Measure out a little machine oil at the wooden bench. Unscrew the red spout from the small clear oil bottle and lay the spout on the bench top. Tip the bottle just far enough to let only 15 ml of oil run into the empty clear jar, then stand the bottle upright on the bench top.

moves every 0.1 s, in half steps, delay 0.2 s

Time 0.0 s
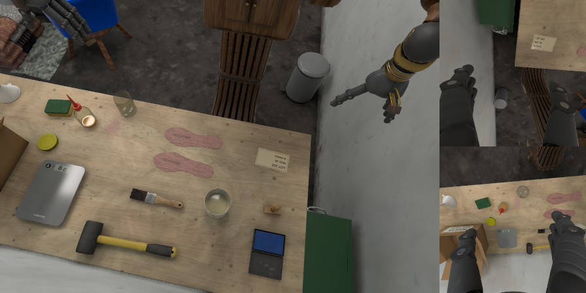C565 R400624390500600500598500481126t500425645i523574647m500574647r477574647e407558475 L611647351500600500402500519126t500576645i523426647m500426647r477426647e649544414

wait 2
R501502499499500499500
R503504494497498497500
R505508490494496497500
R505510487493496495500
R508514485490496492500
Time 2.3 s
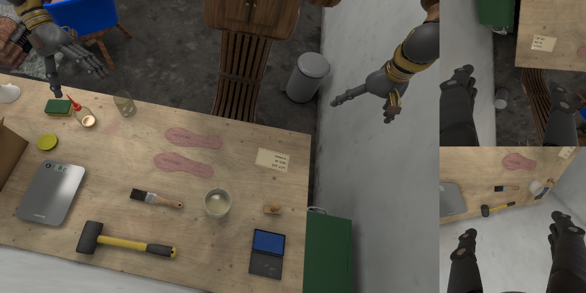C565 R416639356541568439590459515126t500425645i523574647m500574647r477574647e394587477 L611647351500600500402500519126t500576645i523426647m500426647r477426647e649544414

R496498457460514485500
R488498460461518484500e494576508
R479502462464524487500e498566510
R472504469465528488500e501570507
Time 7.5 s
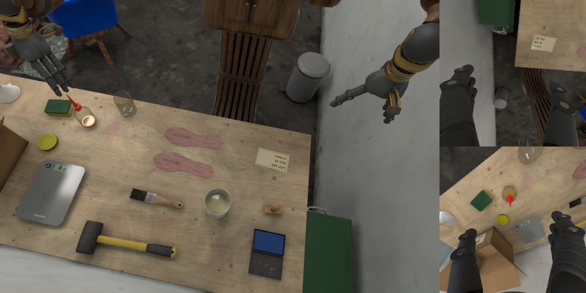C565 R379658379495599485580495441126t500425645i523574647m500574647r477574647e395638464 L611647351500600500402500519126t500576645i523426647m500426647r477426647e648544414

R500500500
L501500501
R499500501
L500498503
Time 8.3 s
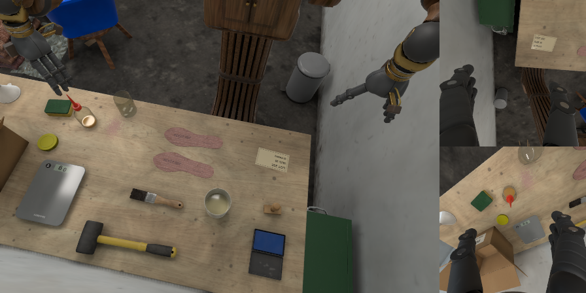C565 R379658379495599485580495441126t500425645i523574647m500574647r477576646e395637465 L611647351500600500402500519126t500576645i523426647m500426647r477426647e649544414

Rr500514491
Rr500511492
Rr500508494
R498498504r500506495
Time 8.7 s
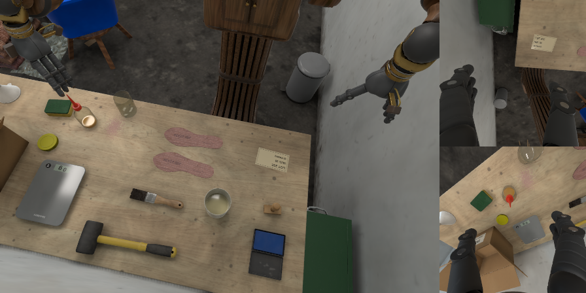C565 R379658379495599485580495441126t500424645i523574647m500574647r477595635e395637464 L611647351500600500402500519126t500576645i523426647m500426647r477426647e649544414

R498500507t500503500i500498500m500498500 L501498504t500497500i500503500m500503500r500503500
R501508507504500499500t500511500i500489500m500489500 L511496501498496504500t500489500i500511500m500511500r500511500
R503522500509498498500t500512500i500488500m500488500 L523496490497490508500t500488500i500512500m500512500r500512500
R503540494510498496500t500511500i500489500m500489500 L538500476496482514500t500489500i500511500m500511500r500511500
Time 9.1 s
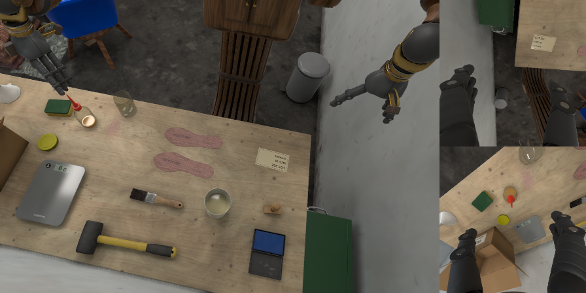C565 R379658380495599485580495440126t500426645i523572647m500572647r477602630e394636466 L611647351500600500402500519126t500574645i523428647m500428647r477428647e649544414

R504556496509500498500t500508499i500490499m500490499 L553504469496478517500t500492500i500509500m500509500r500509500
R503560503510500499500t500507500i500489500m500489500 L555512472496476520500t500493500i500504500m500504500r500504500
R500552506510500499500t500506500i500489500m500489500 L549518477498474518500i500504500m500504500r500504500
R498540504t500506500i500488500m500488500 L536520483499478514500t500501500
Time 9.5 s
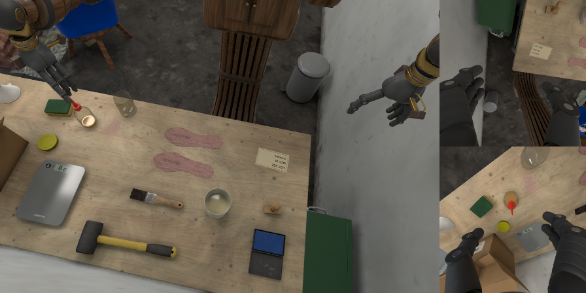C565 R379667380498600492581497441104t500438645i523559647m500559647r477602629e397643462 L619647347490599497401491508104t500562645i523441647m500441647r477441647e665559418

R497528500504500499500t500507500i500489500m500489500 L523518487501484510500t500504500i500501500m500501500r500501500
R496516498t500508500i500489500m500489500 L510512491500492506500t500499500
Rt500509500i500489500m500489500 Lt500491500i500505500m500505500r500505500
Rt500510500i500495500m500495500 L501500501500500500500t500498499i500501500m500501500r500501500
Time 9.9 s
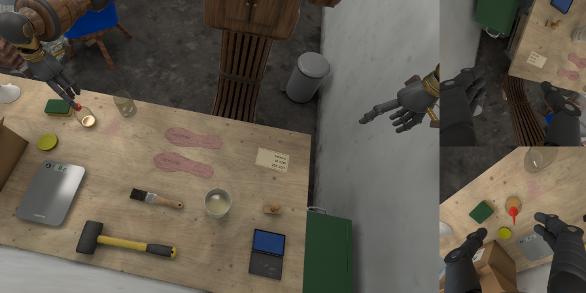C565 R379676380499600497581499441081t500445645i523544647m500544647r477602629e400649459 L627651342478597494403478491100t500561646i523444647m500444647r477444647e678581421

Rt500510500i500495500m500495500 Lt500495500i500502500m500502500r500502500
Rt500510500i500497500m500497500 Lt500501499i500498500m500498500r500498500
R501500504t500509500
R500500503t500500499i500498499m500498499 L499500501
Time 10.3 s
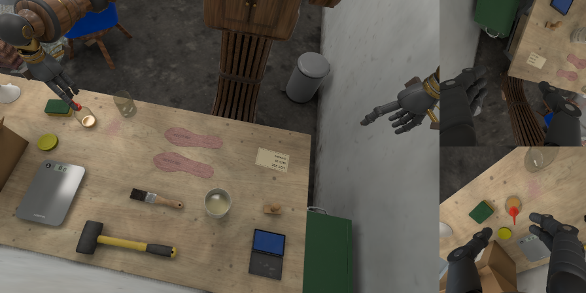C565 R379677380499600497581499441065t500454646i523537647m500537647r477602629e400649459 L627651342478597494403477491093t500556645i523446647m500446647r477446647e679584421

Rt500507499i500492499m500492499r500497503
R500498500t500501499i500499500m500499500r500501500
Rt500509499i500495500m500495500r500498502 L501500501500498500500
Rt500502500i500503500m500503500r500501499 L503502500498496504500
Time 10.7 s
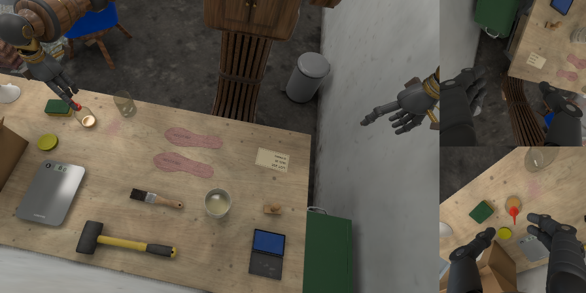C565 R379677380499600497581499441053t500461645i523531646m500531646r477602630e400649459 L627651341478597494403478491094t500557645i523445647m500445647r477445647e679584421

Ri500503500m500503500 L501504499497494508500
R501496504r500504497 L499508490497492511500
R500500500 L497510481498490513500
R497502497r500502498 L493512477498488515500
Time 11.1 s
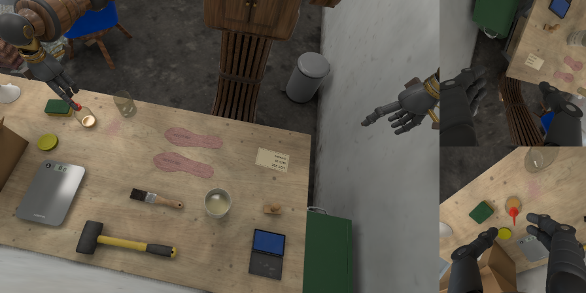C565 R379676381499600497581499441050t500465645i523533646m500533646r477600632e400649460 L628652341474596492404473488094t500557645i523445647m500445647r477445647e681590422

L491516476498486518500
L491518473496484520500
L491520476498484521500
R501498501 L487520477498484521500
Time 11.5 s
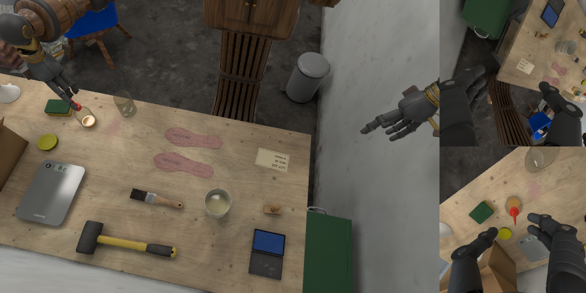C565 R379677380499600497581499441052t500464645i523534646m500534646r477602629e400649460 L626655336464592487410462479094t500557645i523445647m500445647r477445647e682596422

L483520478498486521500
R500500500 L483518481499486520500e493484490
L480518481501488518500e488460484
L480516481501490516500
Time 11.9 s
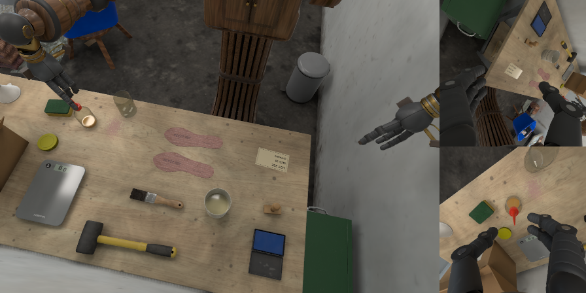C565 R379677380499600497581499441052t500464645i523534646m500534646r477602629e400649459 L622660331451585481420448470094t500557645i523445647m500445647r477445647e682599421

L482512484502492514500
L485508487501494513500e487474482
L490506492500494508500
L494502497
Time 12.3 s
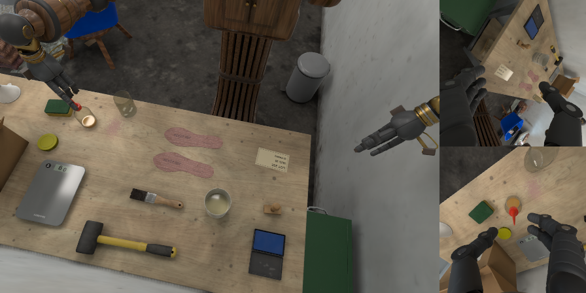C565 R379677380499600497581499441052t500464645i523534646m500534646r477602629e400649459 L618663327444580479428440465094t500557645i523445647m500445647r477445647e678589416

hold
hold
hold
hold
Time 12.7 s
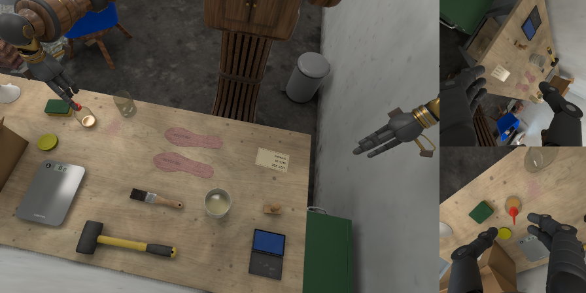C565 R379677380499600497581499441052t500464645i523534646m500534646r477602629e400649459 L617664326441578477431437463094t500557645i523445647m500445647r477445647e677587415

hold
L501500501
hold
L504500502500500503500
L506498503501500504500
L507500505501500504500
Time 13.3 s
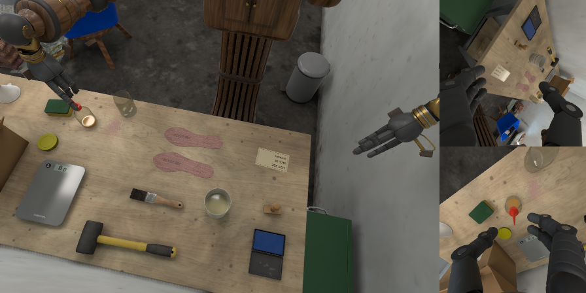C565 R379677380499600497581499441052t500464645i523534646m500534646r477602629e400649459 L617664326441578477431437463094t500557645i523445647m500445647r477445647e678588415

L507500505500498506500
L508502506501498507500
L508504506501498507500
L507504505501498507500
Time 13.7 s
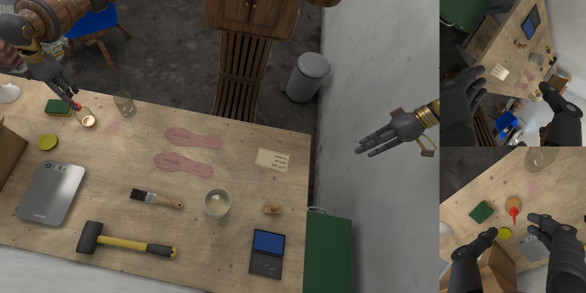C565 R379677380499600497581499441052t500464645i523534646m500534646r477602629e400649459 L618664327439576477434435462094t500557645i523445647m500445647r477445647e680594418

L503506503500500508500e508566512
L499510501500500508500e504568510
L496512501502498509500e502578509
L492514500502498509500
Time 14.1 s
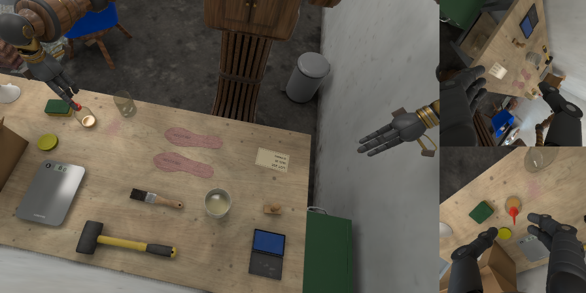C565 R379677380499600497581499441052t500464645i523534646m500534646r477602629e400649459 L619665328435572477438432461094t500557645i523445647m500445647r477445647e683608422

L487514498502500509500
L483516496502500509500
L479516495504500507500
L475514493504500507500
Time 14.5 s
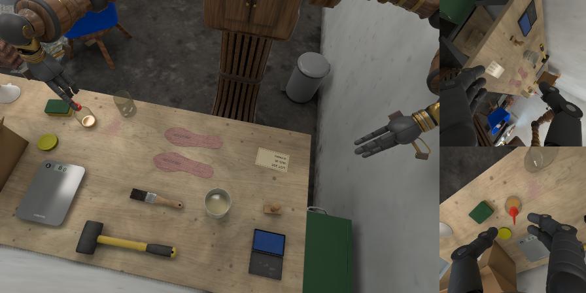C565 R379677380499600497581499441052t500464645i523534646m500534646r477602629e400649459 L617668327430568478443428460094t500557645i523445647m500445647r477445647e682625423

L472512493503500506500
L472510493503500506500
L471508491503502506500
L474508492
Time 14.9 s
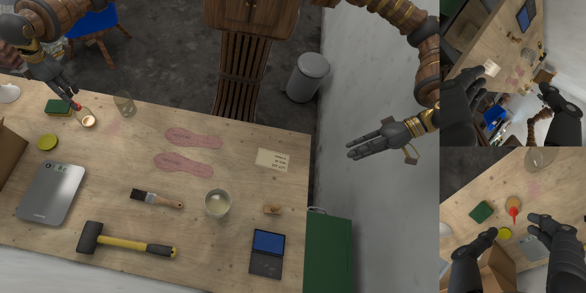C565 R379677380499600497581499441052t500464645i523534646m500534646r477602629e400649459 L612671326427565480447427458094t500557645i523445647m500445647r477445647e676642421

L476506492503500503500
L479504495503500503500
L483502496
L489500497
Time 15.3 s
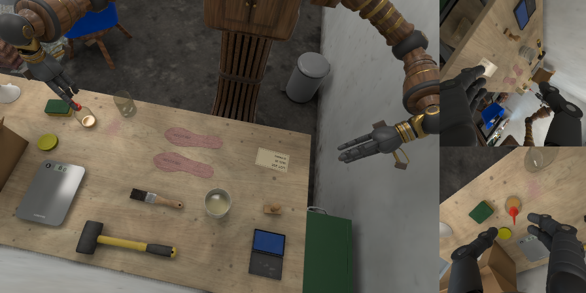C565 R379677380499600497581499441052t500464645i523534646m500534646r477602629e400649459 L606673324424563482449426457094t500557645i523445647m500445647r477445647e670652417

hold
L499500501501500501500
hold
hold
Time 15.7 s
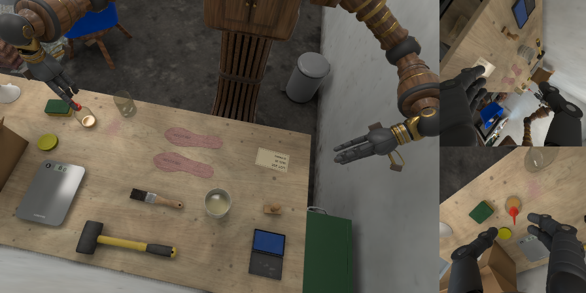C565 R379677380499600497581499441052t500464645i523534646m500534646r477602629e400649459 L604673323424562482449426456094t500557645i523445647m500445647r477445647e667655415

R500506500t500503500i500497500m500497500
R501516499501500499500t500505500i500495500m500495500
R502532496
R502546493504502499500t500505500i500495500m500495500
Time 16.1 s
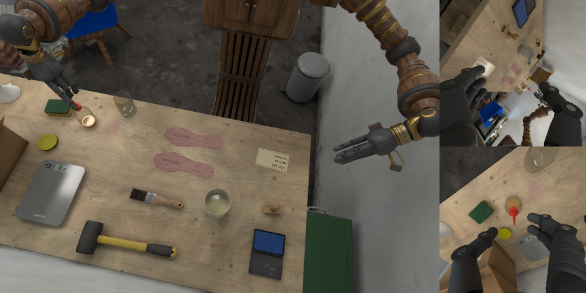C565 R379677380499600497581499441052t500464645i523534646m500534646r477602629e400650459 L604673323423562482450425456094t500557645i523445647m500445647r477445647e667655415

R503556494i500498500m500498500
R502558496t500512497i500491498m500491498r500496504
R500554500t500504499i500497499m500497499r500499500
R500548503t500510497i500492498m500492498r500496503
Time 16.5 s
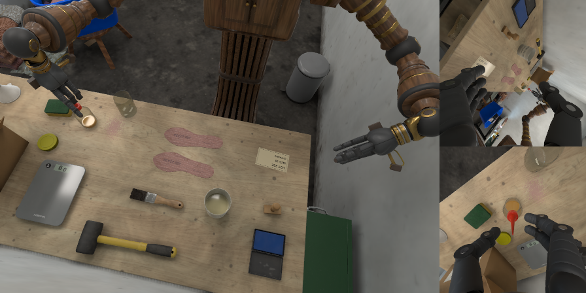C565 R380687379500600500580500440041t500469645i523528646m500528646r477602629e404655457 L604673323424562482450426456094t500557645i523445647m500445647r477445647e667655415

R500536503t500496501i500503501m500503501r500502498
R500528500
R501520499
R500512500t500497501
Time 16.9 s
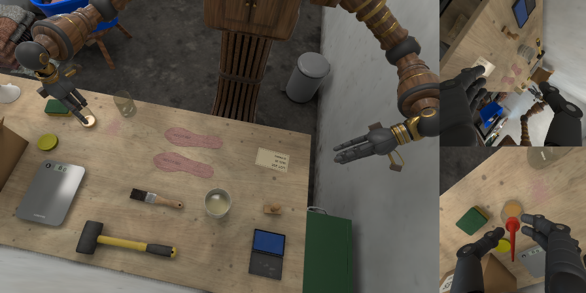C565 R379697379500600500580500440028t500477643i523522645m500522645r477599631e406659458 L604673324423562482450426456094t500557645i523445647m500445647r477445647e667655415

R500504500
hold
hold
hold
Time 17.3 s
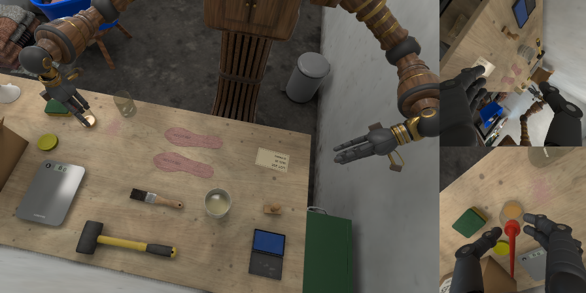C565 R379700379500600500580500440037t500472645i523526646m500526646r477602630e407660458 L604673323423562482450426456094t500557645i523445647m500445647r477445647e667655415

hold
Rt500504500i500497500m500497500 L499496493496504501500
Ri500496500m500496500 L495492486491506505500
Rt500505500 L491488473484510509500
Rt500504500i500496500m500496500 L488484460477514513500
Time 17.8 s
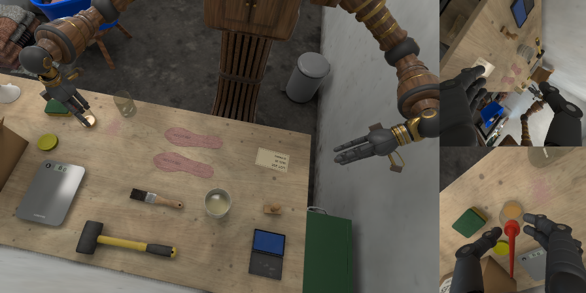C565 R380700379500600500580500440035t500473645i523526646m500526646r477602629e407660458 L603672323423561483450424459094t500557645i523445647m500445647r477445647e666656415

Rt500504500i500496500m500496500 L481480452472518517500
Rt500504500i500496500m500496500 L473478452471520518500
Rt500504500i500496500m500496500 L467480454471520518500
Rt500499500i500496500m500496500 L461480460471520518500
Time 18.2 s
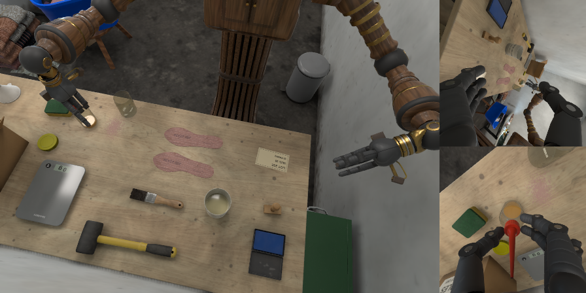C565 R380700379500600500580500440026t500477645i523521646m500521646r477602629e407660458 L600669314414549483455413478094t500557645i523445647m500445647r477445647e659662408

R500500503t500499500i500496500m500501500 L456482464471520518500
Ri500496500 L451482466471520518500
Ri500496500 L445484472472520520500
Ri500496500 L440486476472520520500
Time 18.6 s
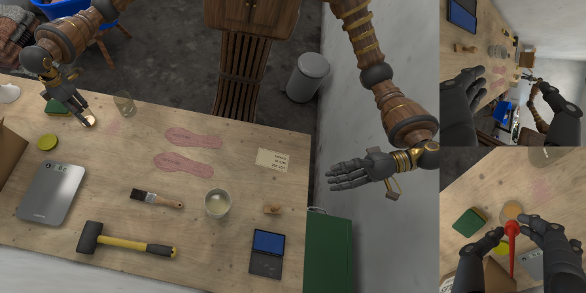C565 R380700379500600500580500440025t500477645i523516646m500520647r477602629e407660459 L591664305406532488467406505094t500557645i523445647m500445647r477445647e645666397

R500500500i500496500 L434488481472520520500
Ri500496500 L431488487472520520500
Ri500496500 L427492491473520521500
Ri500496500 L422494495473520521500
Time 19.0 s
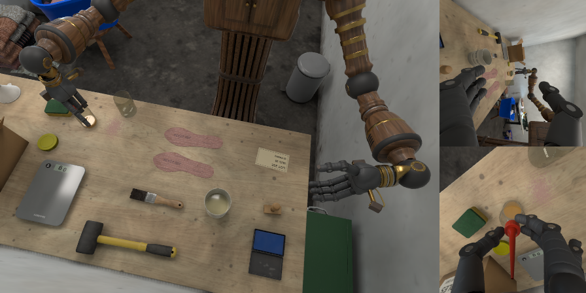C565 R380700379500600500580500440026t500477645i523513646m500521646r477602629e407660459 L579661301402518497482405526094t500557645i523445647m500445647r477445647e631667387

Ri500496500 L421496502473520521500
Ri500496500 L420496507475520523500
Ri500501500 L423498510479518522500
Rt500511497i500493497m500492498r500498502 L430498512482514519500
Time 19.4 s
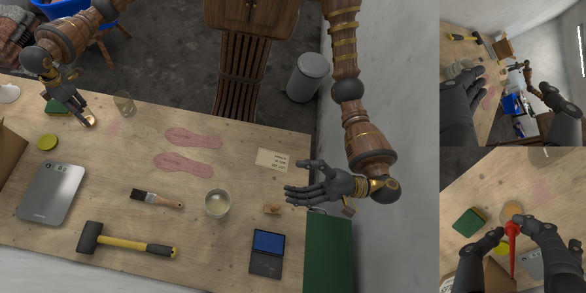C565 R380700379500600500580500440026t500477645i523508646m500521646r477602629e407660459 L560660300401500512506412548094t500557645i523445647m500445647r477445647e617666380

Rt500518493i500488494m500487495r500494505 L450500510485510513500
Rt500514495i500491496m500490497 L471500507491506508500
Rt500514494i500491495m500488496r500494505 L487498504
Rt500517493i500489495m500485495r500494505
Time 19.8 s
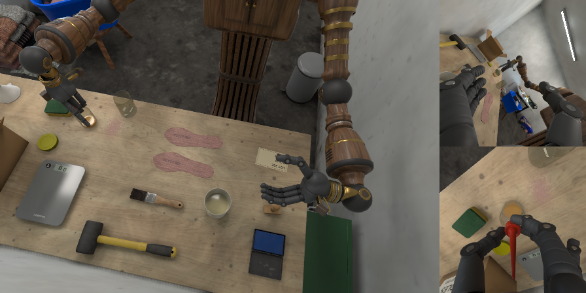C565 R379700379500600500580500440021t500481644i523505645m500519646r477599632e407660459 L546659303403489522522421557094t500557645i523445647m500445647r477445647e605664376

Rt500518492i500488494m500483494r500493505 L501500501500500500500
Rt500519492i500487494m500482494r500493505
Rt500520492m500481493r500494504
Rt500520491i500490495m500480492r500494504
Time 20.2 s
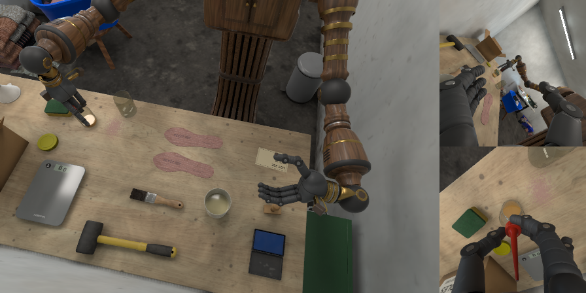C565 R380700379500600500580500440020t500481644i523504645m500519646r477592638e407660459 L545659303403488523523421557094t500557645i523445647m500445647r477445647e603664375

Rt500520491i500493497m500477491 L500498500
R500494500t500521491 L496498501499502501500
R500484500t500521490i500495498m500476490 L491498502497502503500
R500462500t500522490m500475490 L483496505494504505500
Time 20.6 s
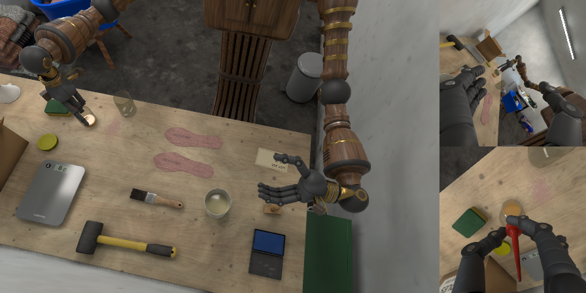C565 R380700379500600500580500440020t500483643i523498643m500520646r477586642e407660459 L545659303403488523523421557094t500557645i523445647m500445647r477445647e603664375

R501442501496500501500m500474489 L473494509494506508500
R500426503494500503500t500523489i500493497m500472488 L467492511492506510500
R500418503494500503500t500524487i500492496m500471487 L465492512491506511500
R500412503493500501500 L465492515491506511500
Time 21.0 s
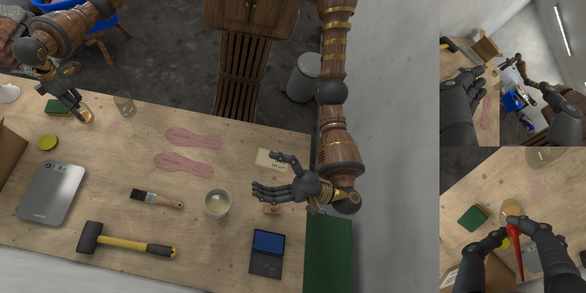C565 R380691379499600498580499440020t500484643i523498643m500521647r477585643e404657459 L541659304405485527529425559094t500557645i523445647m500445647r477445647e600663374

R504416499492500500500t500525487i500495498m500469486 L467494514491506511500
R526434481489508494500i500501501m500467484 L468496513491506511500
R550456466485518489500i500504503m500465483 L467498511491506511500
R566478457482526484500 L468498513492506510500
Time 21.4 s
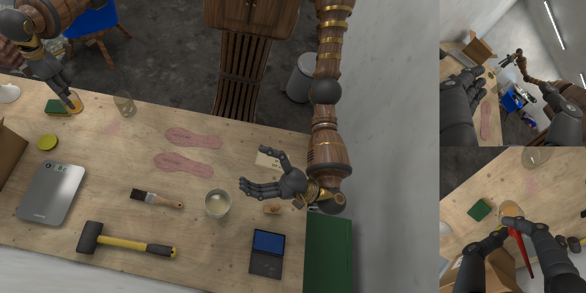C565 R380673379499600492580496439019t500486642i523492640m500523647r477585643e399648461 L533657308408479533538432563094t500557645i523445647m500445647r477445647e595662373

R573492453483528481500 L468496515492506510500
R576496456484528477500 L466498520494506511500
R577494460484526477500t500521489i500504503m500464482 L466498520494506511500
R581492464483522475500 L466500520494506511500
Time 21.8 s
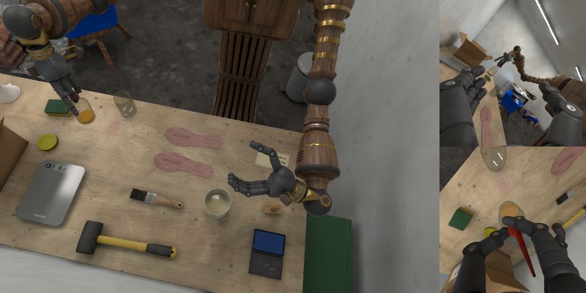C565 R395669368508597479565479427019t500487642i523492640m500523647r477585643e401650457 L526656310412474538546439565094t500557645i523445647m500445647r477445647e589660373

R587488465483514475500i500505503 L466500520494506511500
R590482465481500476500 L468502521494506511500
R592476468478490479500i500506503m500463481 L469502523494506511500
R593472472478484482500 L471504521495504510500
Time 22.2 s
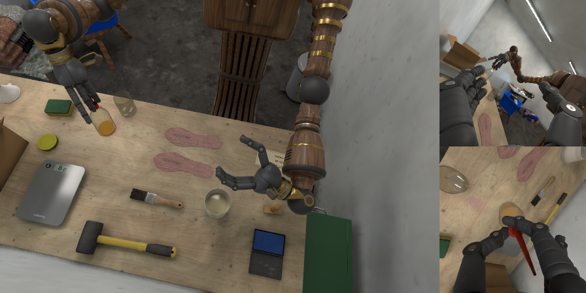C565 R413667360522591465550459423019t500487642i523492641m500523647r477585643e404655455 L519657315416468544554446565094t500557645i523445647m500445647r477445647e584658372

R592470476477482483500 L471504521497504511500
R590466480477482480500i500507504 L471504524497504511500
R591464487477484480500 L472504528495504510500
R591458493478484479500 L473504527497504508500
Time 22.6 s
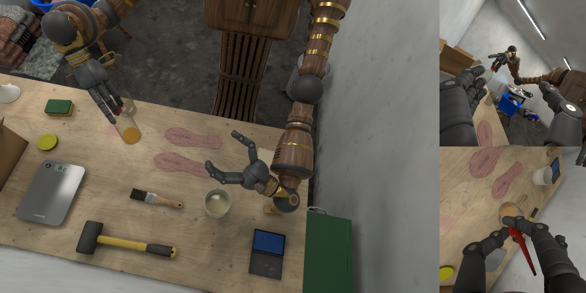C565 R434661353538581454551441438019t500487642i523493641m500523647r477585643e409661451 L512658319420462547560453565094t500557645i523445647m500445647r477445647e579657372

R588456496480484481500i500508505m500462480 L472504526498506510500
R585454499481486479500 L471506524498504510500
R583452503480486478500 L472506523497504511500
R579452507481486479500 L476506524498504510500
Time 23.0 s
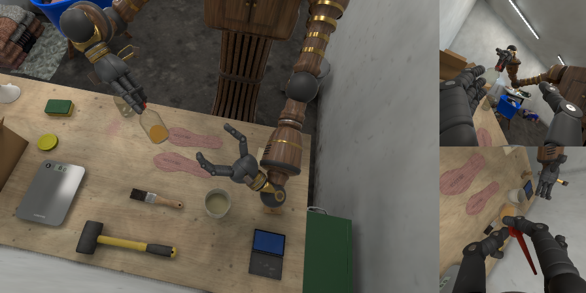C565 R452652351552568449549427452019t500487642i523493641m500523647r477585643e414666448 L507658325424458551565459564094t500557645i523445647m500445647r477445647e574657374

R569456510484488479500 L479502524497504508500
R551466508488490484500i500509505 L486504521498502507500
R532478506492494491500 L494500511
R515490502 L497502506
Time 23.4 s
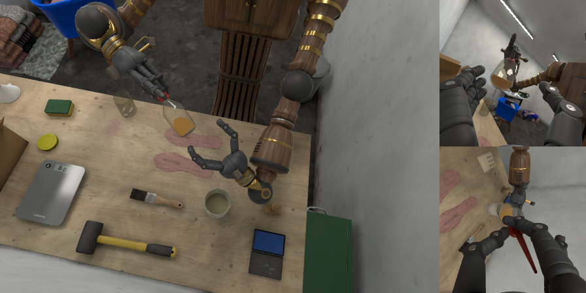C565 R470641352568550446539414468019t500487642i523493642m500523647r477585643e419670445 L501660330430453554570466562094t500557645i523445647m500445647r477445647e569655374

hold
Rt500521490i500510505m500462479
hold
hold
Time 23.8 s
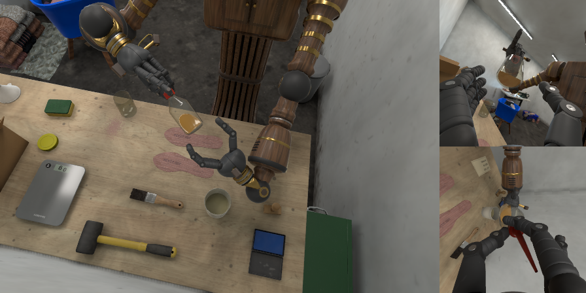C565 R473639352570547446538412471019t500487642i523493642m500524647r477585643e420672444 L501660331430453554571466562094t500557645i523445647m500445647r477445647e569657376

hold
hold
Ri500511505m500461478
L501498501
